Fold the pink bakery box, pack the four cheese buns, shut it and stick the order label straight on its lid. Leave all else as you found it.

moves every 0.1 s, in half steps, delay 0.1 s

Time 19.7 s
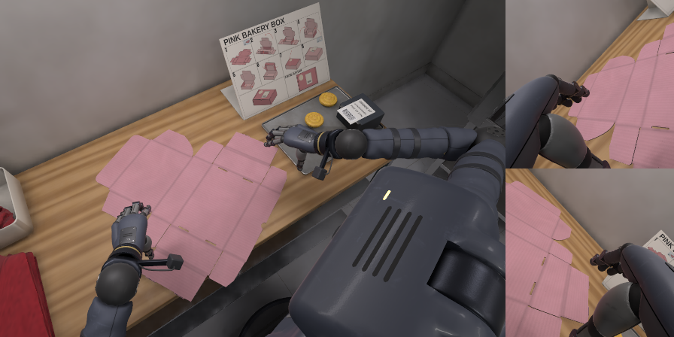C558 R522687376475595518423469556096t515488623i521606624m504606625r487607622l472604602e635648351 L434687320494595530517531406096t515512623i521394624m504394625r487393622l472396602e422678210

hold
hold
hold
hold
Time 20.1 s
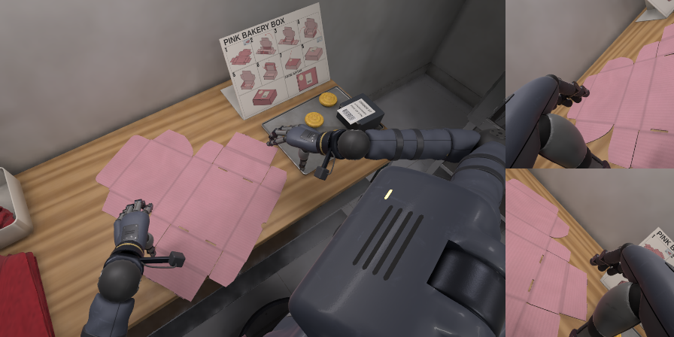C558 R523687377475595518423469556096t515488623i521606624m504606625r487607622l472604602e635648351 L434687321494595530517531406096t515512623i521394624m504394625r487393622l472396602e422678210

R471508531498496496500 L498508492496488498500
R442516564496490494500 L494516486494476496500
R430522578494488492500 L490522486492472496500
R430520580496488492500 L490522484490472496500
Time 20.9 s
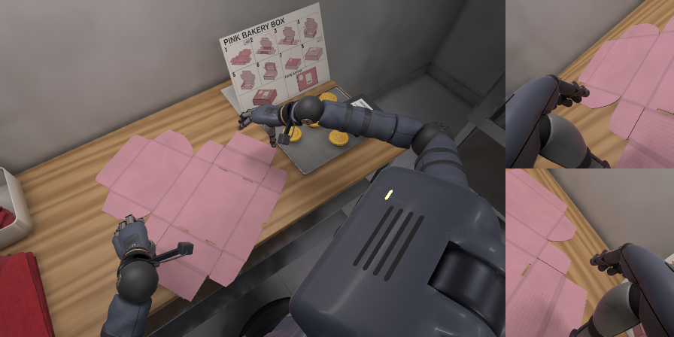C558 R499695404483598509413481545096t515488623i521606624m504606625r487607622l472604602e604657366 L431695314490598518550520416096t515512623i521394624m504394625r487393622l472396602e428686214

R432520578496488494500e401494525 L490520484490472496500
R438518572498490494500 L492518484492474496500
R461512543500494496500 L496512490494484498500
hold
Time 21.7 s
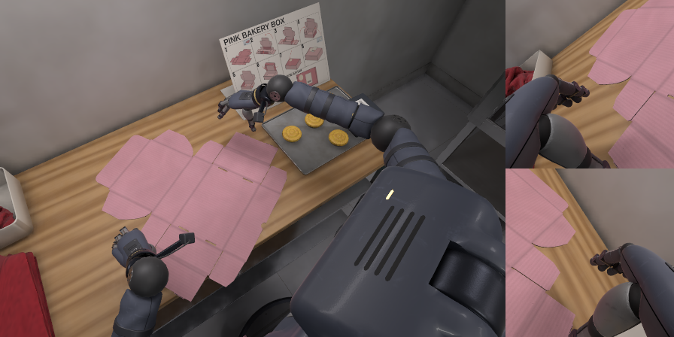C558 R486698418487599506409486539096t515488623i521606624m504606625r487607622l472604602e585656370 L430698311491599510565514425096t515512623i521394624m504394625r487393622l472396602e430689217

hold
L500500500
hold
hold
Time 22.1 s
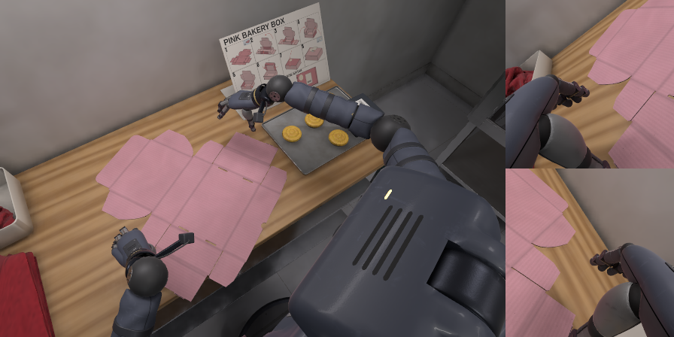C558 R486698418487599506409486539096t515488623i521606624m504606625r487607622l472604602e585656370 L429698311491599510565514425096t515512623i521394624m504394625r487393622l472396602e430689217

hold
R498540500494500490500 L496542502492500494500
R496582500491500480500 L496584502484500486500
R492602500491500476500 L494602502480500483500
R494596502491500478500 L494596504482500483500
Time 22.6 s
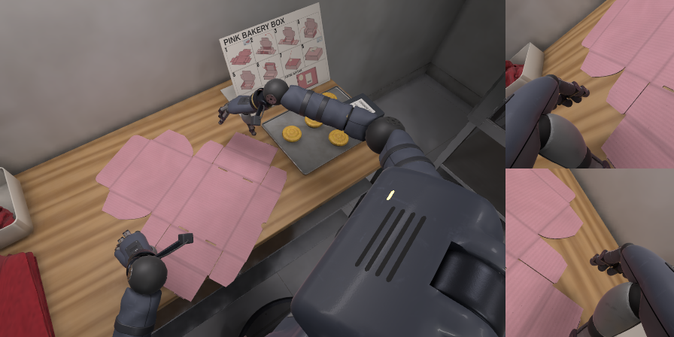C558 R486710418496600501408496539096t515488623i521606624m504606625r487607622l472604602e577660368 L429710311497600503566504425096t515512623i521394624m504394625r487393622l472396602e432691216

R496580502492500484500 L498580502486500488500
R498560500496500490500 L500560500492500492500
R500542498500500494500 L500542500
R504528498 L502528498
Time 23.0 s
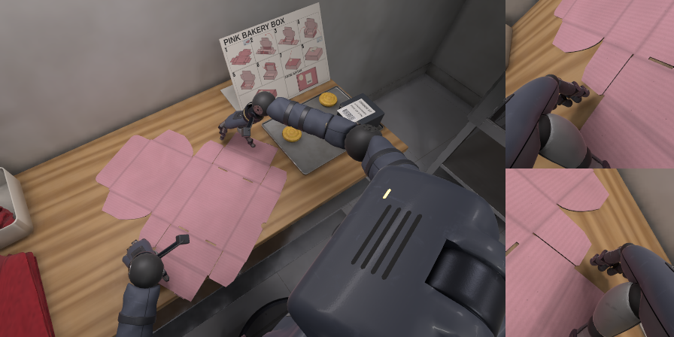C558 R485726418507600496408508539096t515488623i521606624m504606625r487607622l472604602e568663366 L429726311506600494565491425096t515512623i521394624m504394625r487393622l472396602e435693216

R516514490500502500500 L510514492500502500500
R533512477498504498500e550504503 L518510487498502500500
R549510463498510498500e576502506 L514508486498504500500
R560510448498516498500m501494502 L508506486496506498500m501506502
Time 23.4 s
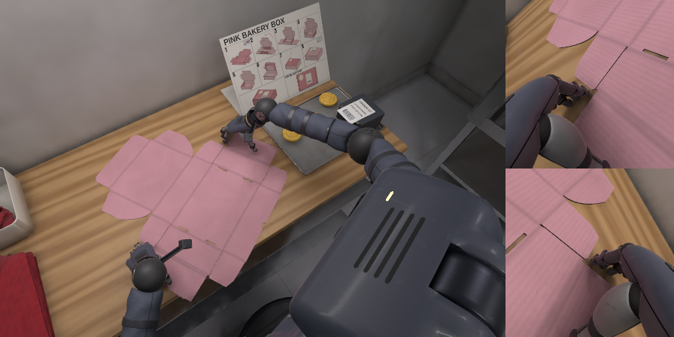C558 R489728415507600497409507541096t515488623i521606624m504611624r487607622l472604602e578664367 L431728309505600495565493424096t515512623i521394624m503388624r487393622l472396602e436693213

R566508438498518498500m501493502 L502506484496508498500m501508502
R564508436496518496500m501491502 L502506484496508498500m501510503
R562508438496520496500m500491502 L502506484496508496500m500511503
R560508436496520496500m500490502 L502506486498508496500m500511503
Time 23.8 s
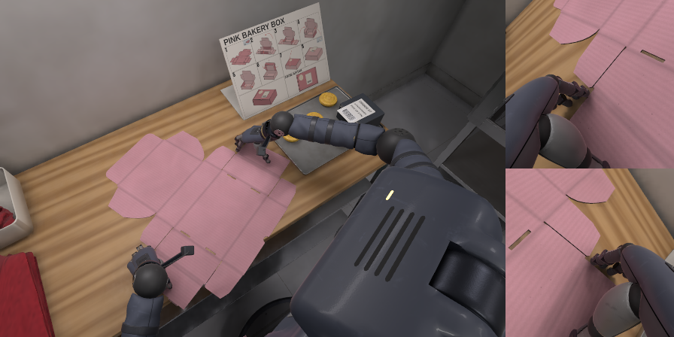C558 R502728402505600497415506553096t515488623i521606624m504610624r487607622l472604602e596665364 L431728307504600494560493421096t515512623i521394624m504389624r487393622l472396602e435691210

R560508434496518496500 L502506486496506498500m500512502
R560508434496518496500m500491502 L504508486496506498500m500512502
R558510434496518496500i500498501e555494482 L506508488496508496500
R556508436496518496500 L508508488496508496500m500509502
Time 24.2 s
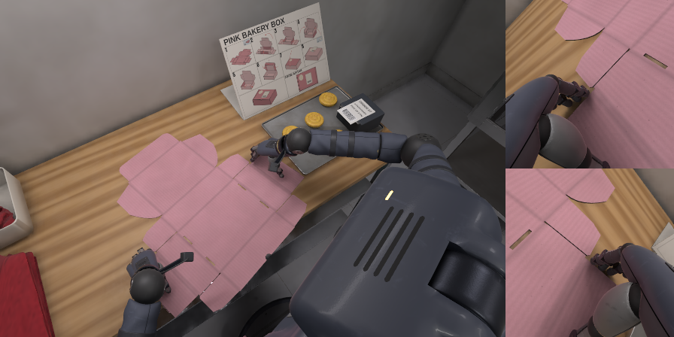C558 R512728391505600496422506563096t515488623i521607624m504607625r487607622l472604602e607665361 L431728305503600495557494418096t515512623i521394624m504393625r487393622l472396602e434690208

R552508437494518496500 L508508488496506498500m500509502
R548510439494516496500m500493502 L510508488496506498500
R546510439496514496500 L510508490494506496500
R546510439496516496500 L510508490494506496500
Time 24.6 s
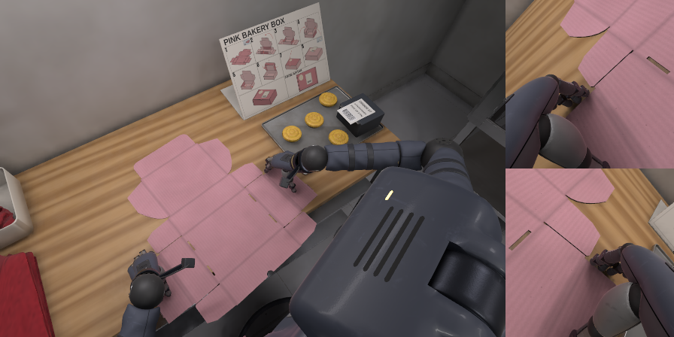C558 R524728377504600496432506573096t515488623i521606624m504607625r487607622l472604602e619664356 L433728303503600495552494415096t515512623i521394624m503395625r487393622l472396602e433688205

R546510439494516496500 L510508490496506496500
R542504445494514496500 L510502492496506498500
R521474469494506496500 L500470506496506498500
R496446492496494498500 L483436524500508498500m501505501
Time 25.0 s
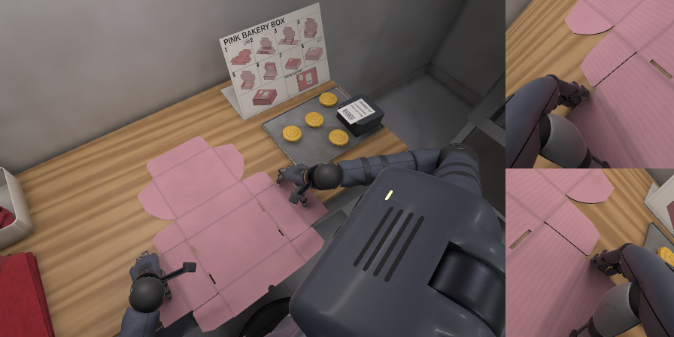C558 R532727365504600495439506579096t515488623i521605624m504604626r487607622l472604602e625663352 L434727302503600494548493413096t515512623i521394624m504398626r487393622l472396602e432686205

R478450485500476506500i500501500m500502499 L457434543504518500500m500496499
R475476459504460512500m500506499 L438454552506530500500m500493499
R476492443506452516500e516484494 L430464558508536500500m500493499
R476496439508450516500m500504499 L428466560510538502500
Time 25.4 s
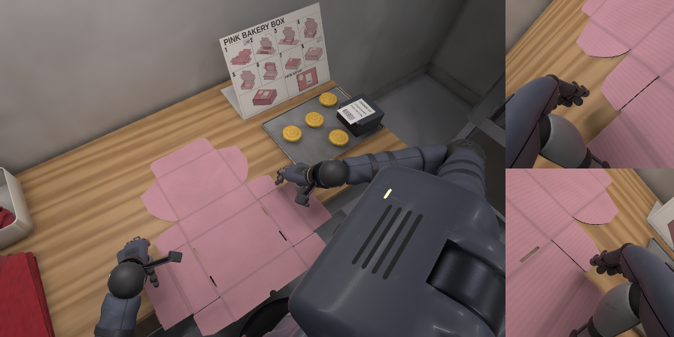C558 R527719360499600497424501565096t515488623i521605625m504604626r487607622l472604602e627660353 L424715311502600496533496406096t515512623i521394624m504396626r487393622l472396602e423681213

R476498443508450516500 L428470562510538502500
R474498443506450516500 L426470564510538502500
R474498443506450516500 L426470564510540502500
R476496447506454516500 L432472558508538502500
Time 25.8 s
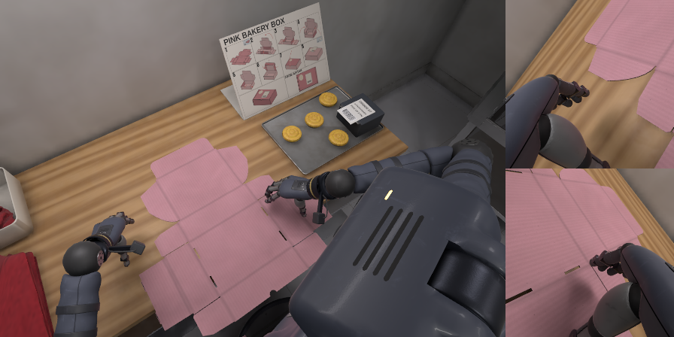C558 R521718347488599500406489532096t515488623i521604625m504607625r487607622l472604602e629659352 L408708325501600503505503400096t515512623i521394624m504394626r487393622l472396602e417676225

R485498468504472510500 L459482535506522502500
R496500488502490504500 L486494512
hold
hold
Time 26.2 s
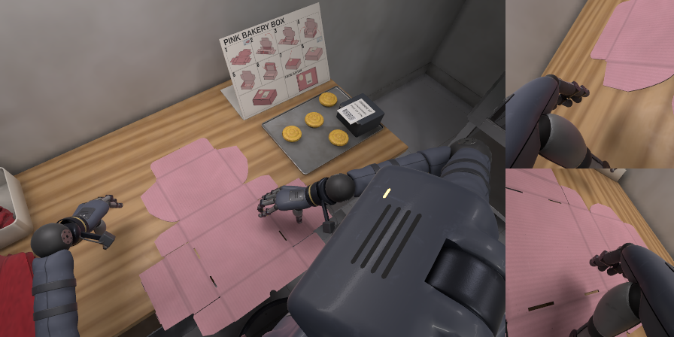C558 R519718342482598500403482514096t515488623i521604625m504607625r487607622l472604602e629659352 L400705332501600506491506401096t515512623i521394624m504394626r487393622l472396602e416675231

L500500498500500500500
L500502500
R500500502
R500500502
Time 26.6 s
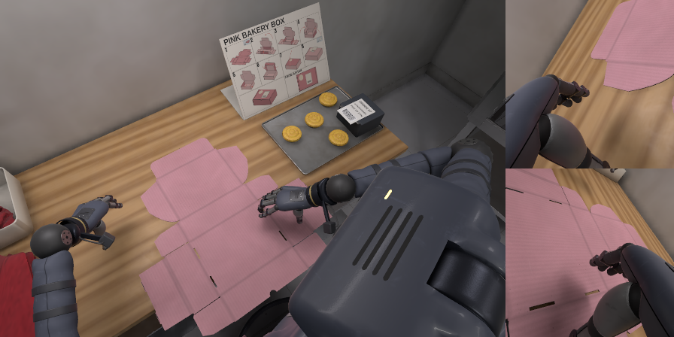C558 R519718342482598500403482514096t515488623i521604625m504607625r487607622l472604602e629659352 L400705332501600506491506401096t515512623i521394624m504394626r487393622l472396602e416675230

hold
hold
B499500500
B490500499
B475500499
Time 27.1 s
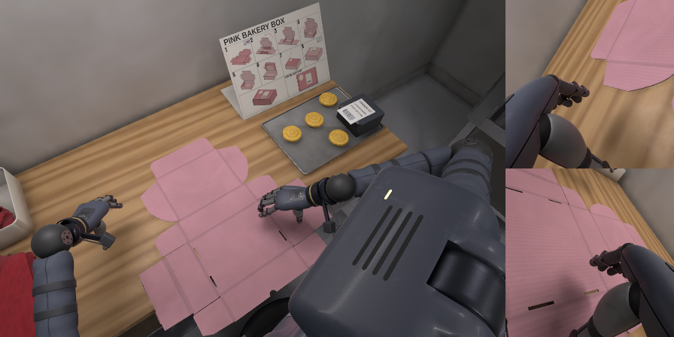C558 R519718342482598500403482515096t515488623i521604625m504607625r487607622l472604602e629659352 L401705332501600506491506401096t515512623i521394624m504394626r487393622l472396602e416675230

B461500499
B456500500
B461500500
B475500500
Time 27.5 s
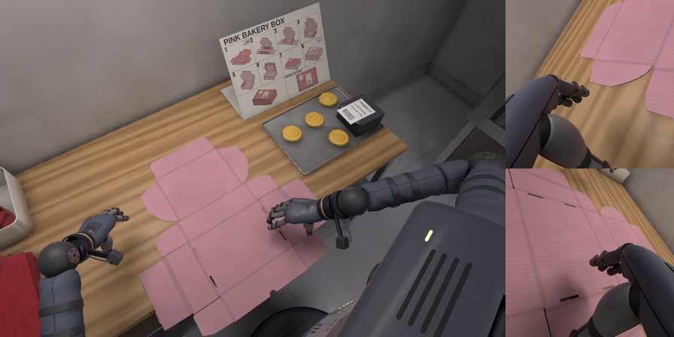C558 R527718330482598500403482515096t515488623i521604625m504607625r487607622l472604602e636659340 L409705319501600506491506401096t515512623i521394624m504394626r487393622l472396602e424675219

hold
L494508510
hold
hold
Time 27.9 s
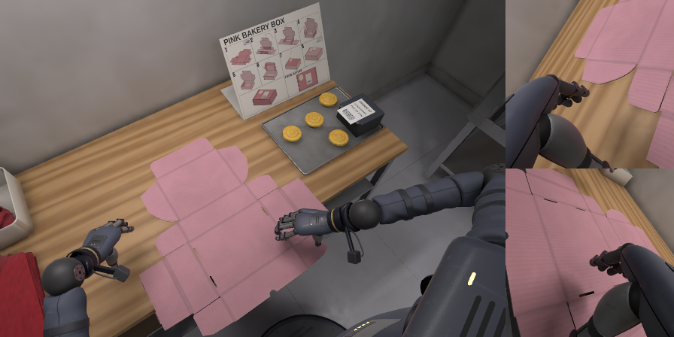C558 R530718325482598500403482515096t515488623i521604625m504607625r487607622l472604602e640659334 L411706315501600506491506401096t515512623i521394624m504394626r487393622l472396602e427675213

hold
hold
hold
hold
